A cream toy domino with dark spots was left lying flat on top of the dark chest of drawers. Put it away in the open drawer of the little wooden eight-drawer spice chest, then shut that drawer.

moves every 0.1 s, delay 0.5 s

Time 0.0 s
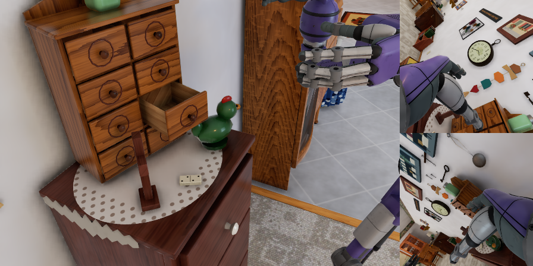C535 R554554483474501403403497526096t515488623i521606624m504606625r487607622e592630521 L539545370413500550550492586096t515512623i521394624m504394625r487393622e612571302

hold
Lm500502500
Li498500500m500519499r500511501
Li496500500m500544485r500542494
Li495500500m502556462r502564467
Lm502543456r503553448
Li498500500m502519467r503526454
Lm501505486r501503475
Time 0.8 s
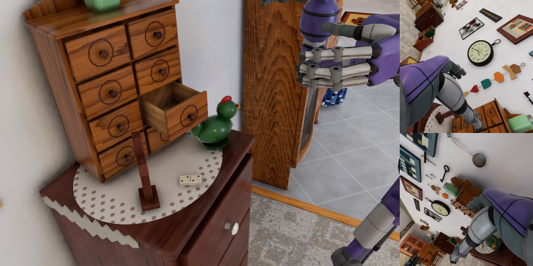C535 R554554483474501403403497526096t515488623i521606624m504606625r487607622e592631521 L539545370413500550550492586096t515512623i521394624m504395625r487393622e612571302

Lm500501493r500500491
Li499501500m500500495r500499496
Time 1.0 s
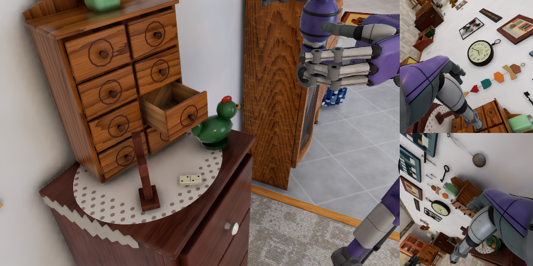C535 R554554483474501403403497526096t515488623i521606624m504606625r487607622e592631521 L539545369413500550550492586087t515512623i518395624m504426618r487420621e612571302

L497505501499500499500t500494501i499506501r500500498
L492512503499499497500t500489501i500511501
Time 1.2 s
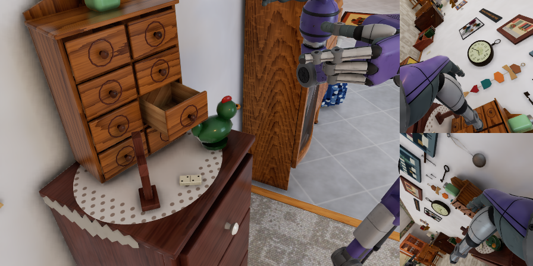C535 R554554483474501403403497526096t515488623i521606624m504606625r487607622e592631521 L539545370413500550550492586072t515512623i516396624m506455586r490460582e612571302

L484523507498498494500t500488501i500514501
L478531510497497491500t500487500i500513500
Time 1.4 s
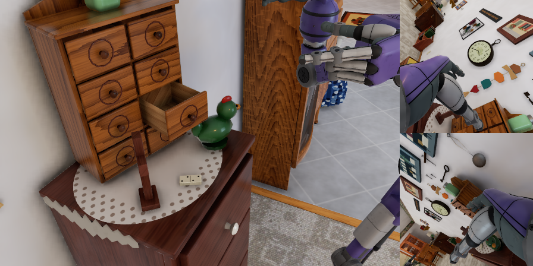C535 R554554483474501403403497526096t515488623i521606624m504606625r487607622e592631521 L539545370413500550550492586072t515512623i516395624m506456579r490460569e612571302

L474537513495497489500t500487500i500513500
L472541514495497488500t500487500i500512500
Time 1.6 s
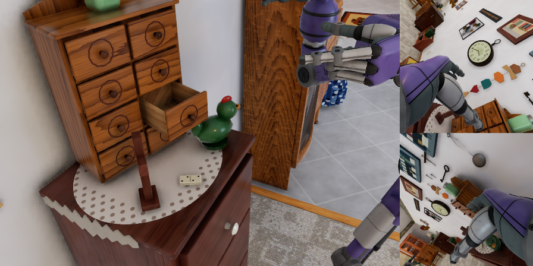C535 R554554483474501403403497526096t515488623i521606624m504606625r487607622e592630521 L539545370413500550550492586071t515512623i515396624m506456575r490460567e612571302

L471544516495496488500t500486500i500512500
L471542517495496488500t500495500i500504500
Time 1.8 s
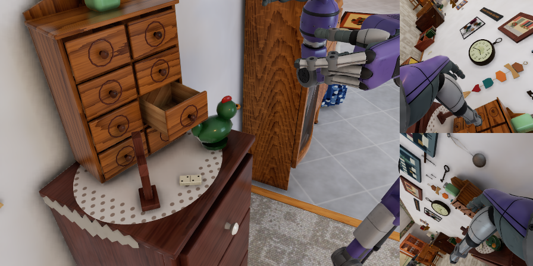C535 R554554483474501403403497526096t515488623i521606624m504606625r487607622e592630521 L537548370413503549549492587060t515504624i515404625m506456574r490460566e610571303

L471543518495496487500t500486498i501514498m500500498r500500498
L472542518495496488500t500499500i500502500m500500501r500501500
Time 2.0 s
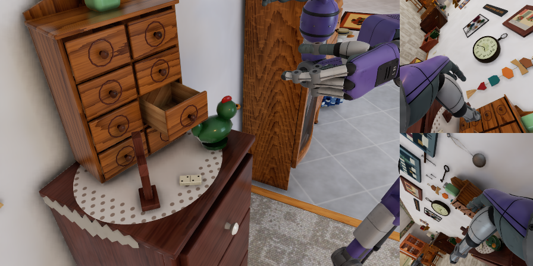C535 R554554483474501403403497526096t515488623i521606624m504606625r487607622e592630521 L531557373412512547546491588045t515495624i515414625m506456574r490460566e604573307

L472543518495496488500t500498500m500500501r500500501
L472543518494496487500t500494499i500506499m500501500r500500499
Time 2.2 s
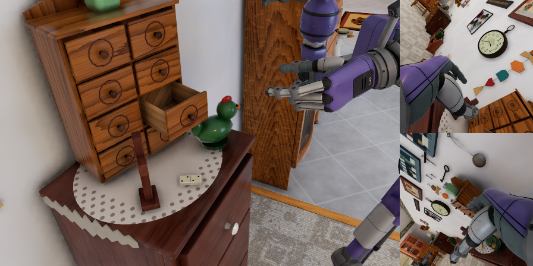C535 R554554483474501403403497526096t515488623i521606624m504606625r487607622e592630521 L526564376413519545544491589036t515489624i515420625m506456574r490460566e601573309

L472542518494497486500t500500501i500499500m500500501r500499500e479497531
L472543519494496486500e480494534
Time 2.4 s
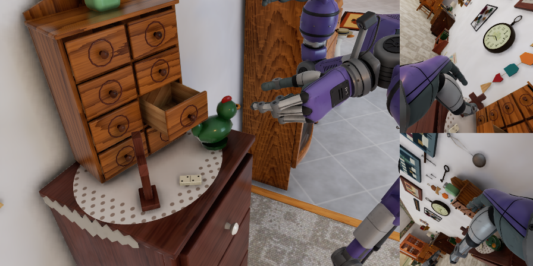C535 R554554483474501403403497526096t515488623i521606624m504606625r487607622e592630521 L520573380413528541540491591029t515484624i515423625m506456574r490460566e595575314

L472542518494496486500t500504501m500500501r500500501e480499537
L473544518494496486500
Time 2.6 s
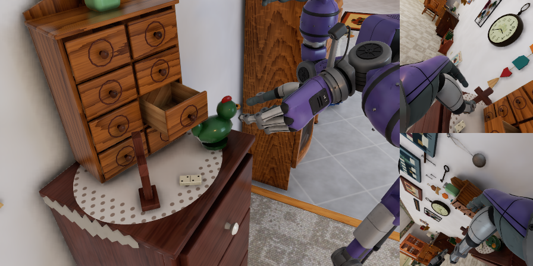C535 R554554483474501403403497526096t515488623i521606624m504606625r487607622e592630521 L515582383415537537537491593022t515480624i516429625m506456573r490460565e590576319

L473544515494496485500
L475544514494495485500
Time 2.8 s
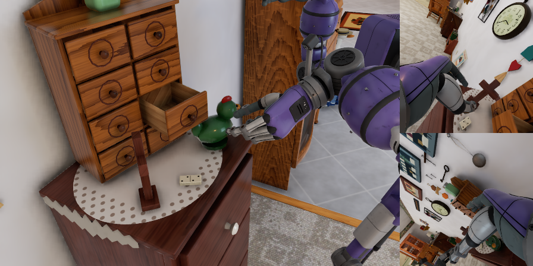C535 R554554483474501403403497526096t515488623i521606624m504606625r487607622e592630521 L508594388419549532533492594018t515477624i516431624m506457574r490460565e583578329

L478539511495496487500e487520539
L482534509495497488500e490519535
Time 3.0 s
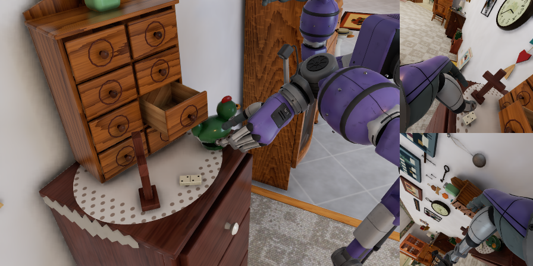C535 R554554483474501403403497526096t515488623i521606624m504606625r487607622e592630521 L504600391422555529530493595023t515480625i516427625m506457575r490459566e581577333

L486527505496497490500
L490519503497497493500
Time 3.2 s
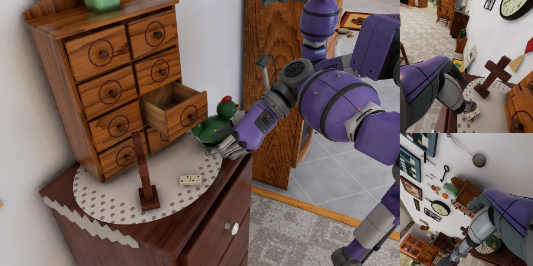C535 R554554483474501403403497526096t515488623i521606624m504606625r487607622e592630521 L499610394427564524527495596024t515480625i515426625m506457575r490460566e577578341

L494511501498498496500
L498506500499500498500
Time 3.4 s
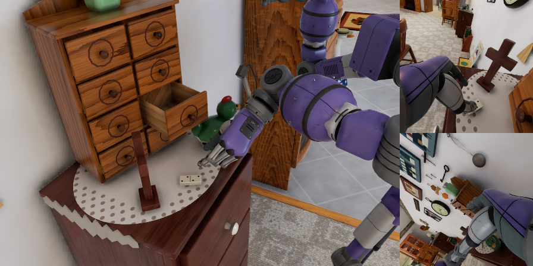C535 R554554483474501403403497526096t515488623i521606624m504606625r487607622e592630521 L494619397434573518523497597024t515481625i515426625m506457575r490460566e574581349

hold
L500500500
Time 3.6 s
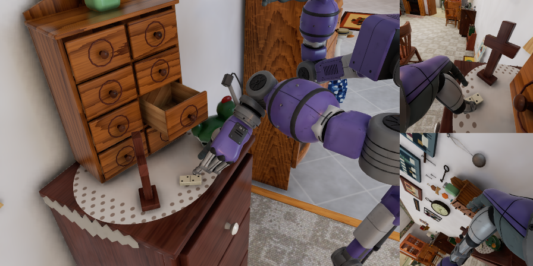C535 R553554483474501403403497526096t515488623i521606624m504606625r487607622e592631521 L490627399441579513520499598024t515481625i515426625m506457575r490460566e571587360

hold
L499501500
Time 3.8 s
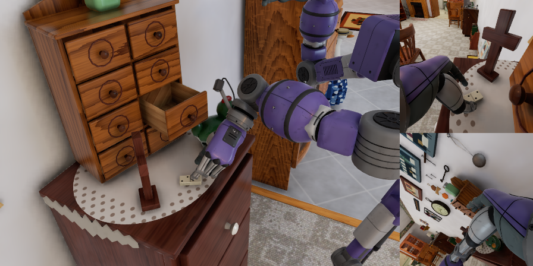C535 R554554483474501403403497526096t515488623i521606624m504606625r487607622e592630521 L489629399443581511519500598024t515481625i515426625m506457575r490460566e571588362

L499502500
L498504500
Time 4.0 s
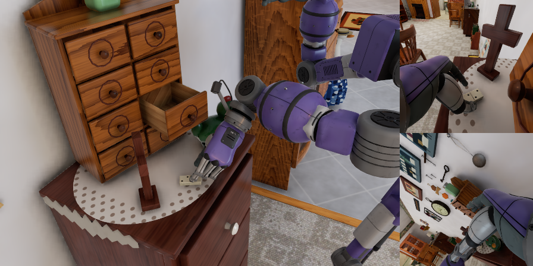C535 R554554483474501403403497526096t515488623i521606624m504606625r487607622e592630521 L489630399444582511519500598024t515481625i515426625m506457575r490460566e571588364

L498504501
L498504501
L498504500
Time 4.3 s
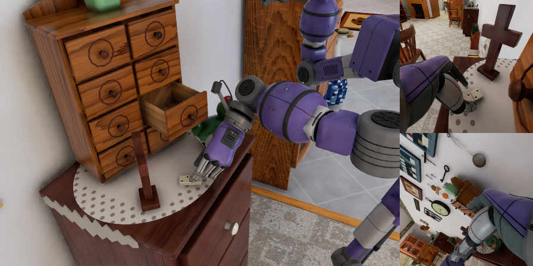C535 R554554483474501403403497526096t515488623i521606624m504606625r487607622e592630521 L489630399444582511519500598024t515481625i515426625m506457575r490460566e571588364

L498505499
L498505500
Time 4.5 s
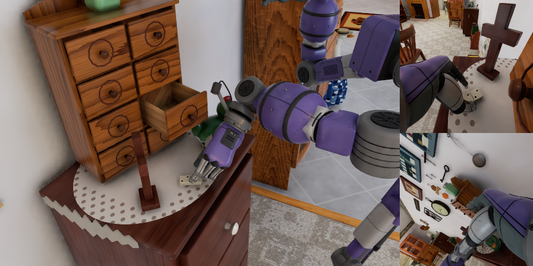C535 R554554483474501403403497526096t515488623i521606624m504606625r487607622e592631521 L488631399444582511519500598024t515481625i515426625m506457575r490460566e571589364

L498504500
L498504500
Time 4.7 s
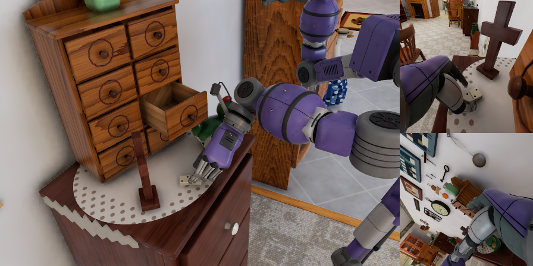C535 R554554483474501403403497526096t515488623i521606624m504606625r487607622e592631521 L488632399444582511519500598024t515481625i515426625m506457575r490460566e571589365

L498504500
L498504500
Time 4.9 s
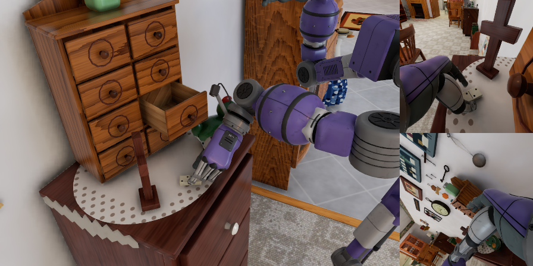C535 R554554483474501403403497526096t515488623i521606624m504606625r487607622e592631521 L487633399444582511519500598024t515481625i515426625m506457575r490460566e571589365

L499504500
L499504500
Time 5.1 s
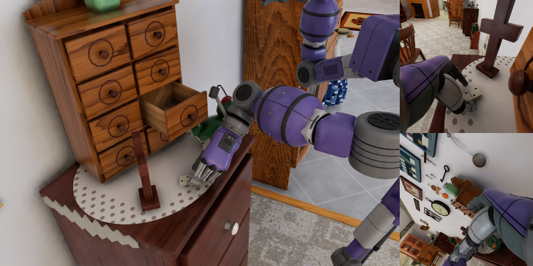C535 R554554483474501403403497526096t515488623i521606624m504606625r487607622e592631521 L487634399444582511519500598024t515481625i515426625m506457575r490460566e571590365

L500505500
L500505500
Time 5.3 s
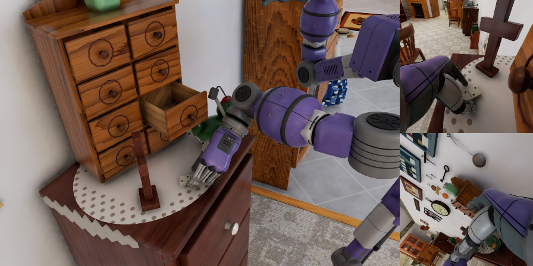C535 R554554483474501403403497526096t515488623i521606624m504606625r487607622e592630521 L487635399444582511519500598024t515481625i515426625m506457575r490460566e571590366

L500500500
hold
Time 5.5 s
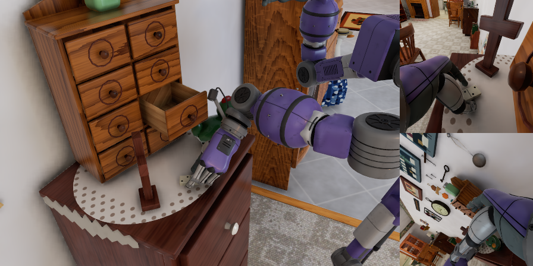C535 R554554483474501403403497526096t515488623i521606624m504606625r487607622e592631521 L486635399444582511519500598024t515481625i515426625m506457575r490460566e571591366

Lt498501500
hold
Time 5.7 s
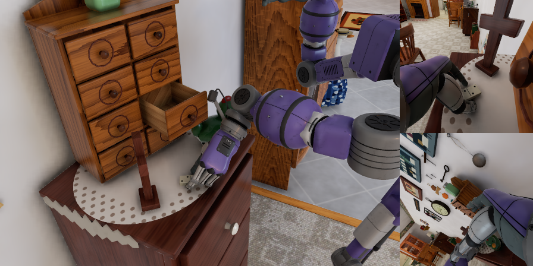C535 R554554483474501403403497526096t515488623i521606624m504606625r487607622e592630521 L486636399443582511519500598024t516480625i515426625m506457575r490460566e571591366

hold
Lt499500500
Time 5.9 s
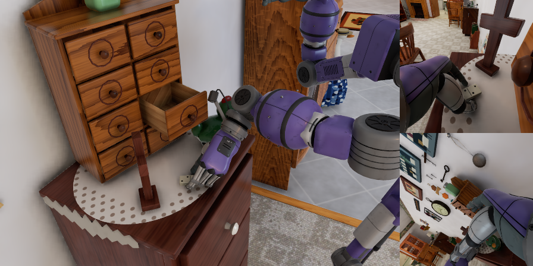C535 R554554483474501403403497526096t515488623i521606624m504606625r487607622e592630521 L486636399443582511519500598024t517480624i516426625m506457575r490460566e571592366

Lt499497500i499501500
Lt500495500i500504500
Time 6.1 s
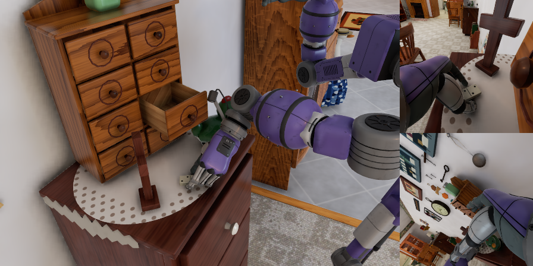C535 R553554483474501403403497526096t515488623i521606624m504606625r487607622e592631521 L486636399444582511519500598024t516480625i516426625m506457575r490460566e571591366

Lt500495500i500504500
Lt500495500i500504500
Lt500495500i500504500
Lt499495500
Lt499495500i500504500
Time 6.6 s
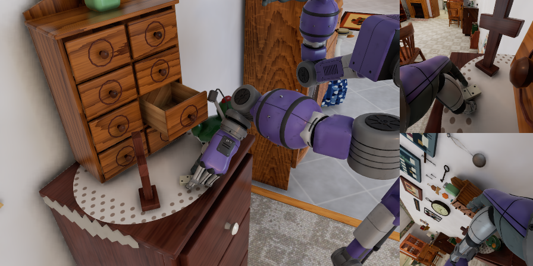C535 R554554483474501403403497526096t515488623i521606624m504606625r487607622e592630521 L486636399444582511519500598023t515480625i515427625m506457575r490460566e571591366

Lt499495500i500504500
Lt499499499i499500500
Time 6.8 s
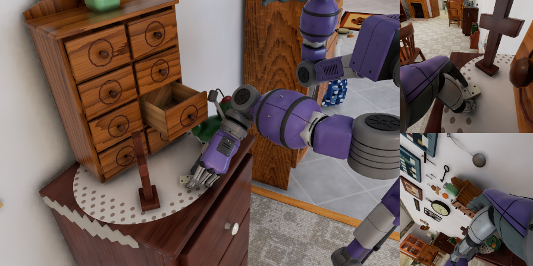C535 R554554483474501403403497526096t515488623i521606624m504606625r487607622e592631521 L486636399444582511519500598019t516477625i515429625m506457574r490460566e571591366

Lt499495498i500504499m500500499r500500499
Lt500491497i501508498m500500497r500500497
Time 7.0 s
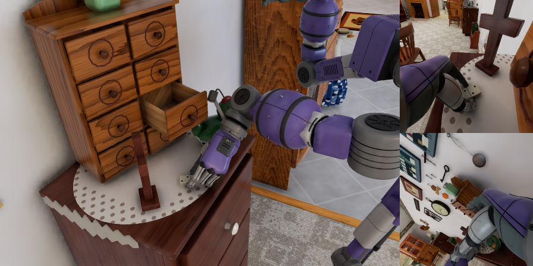C535 R554554483474501403403497526096t515488623i521606624m504606625r487607622e592630521 L486636399444582511519500598015t516474625i515431625m506457574r490460566e571591366

Lt500494499i501506499
Lt500497499i500504499m500500497r500500497
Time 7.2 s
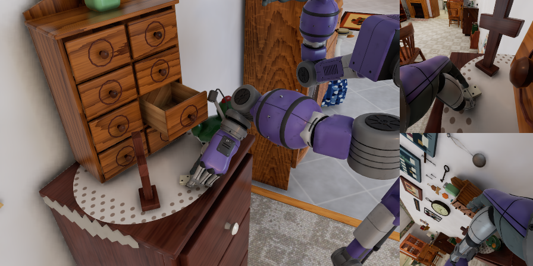C535 R554554483474501403403497526096t515488623i521606624m504606625r487607622e592630521 L486636399444582511519500598013t516473625i515432625m506457574r490460566e571591366

L501498500m500500497r500500497
L502496500m500500497
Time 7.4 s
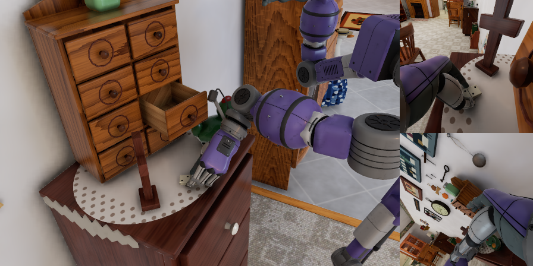C535 R554554483474501403403497526096t515488623i521606624m504606625r487607622e592630521 L486636399444582511519500598012t516472625i515432626m506457574r490460566e571591366

L503492500r500499498
L504489500
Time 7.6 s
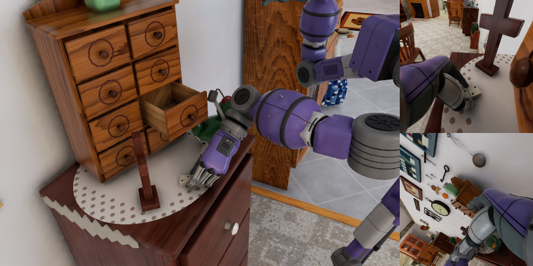C535 R554554483474501403403497526096t515488623i521606624m504606625r487607622e592631521 L486636399444582511519500598011t515471624i515433625m506457573r490460565e571591366

L505485500
L506485500
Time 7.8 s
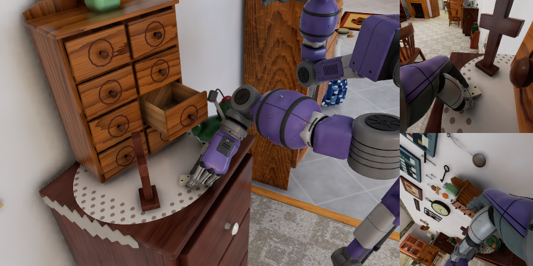C535 R554554483474501403403497526096t515488623i521606624m504606625r487607622e592631521 L486636399444582511519500598011t515471624i515433625m506457572r490460563e571591366

L504490500
hold
